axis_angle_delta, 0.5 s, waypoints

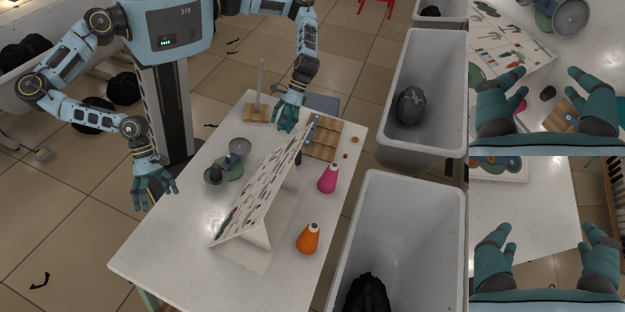R 542 -286 131, 64 -7 -77, 34 -87 36, 106, tips 18 -61 131, 19 61 131, -19 61 131, -19 -61 131. L 484 216 157, 20 -49 -85, -86 33 -39, 61, tips 19 38 131, 19 -39 131, -19 -39 131, -19 38 131. Base. Camera 1119 -397 942, -56 37 -74, 52 85 3

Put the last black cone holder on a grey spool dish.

right position: 0.0 0.0 0.0; index: 0.0 0.0 0.0; middle: 0.0 0.0 0.0
left position: 3.5 9.4 -3.9; rotation: -0.45 0.44 0.78 36.7; gripper: 6.1; thumb: 0.0 0.0 0.0; index: 0.0 0.0 0.0; middle: 0.0 0.0 0.0; ring: 0.0 0.0 0.0
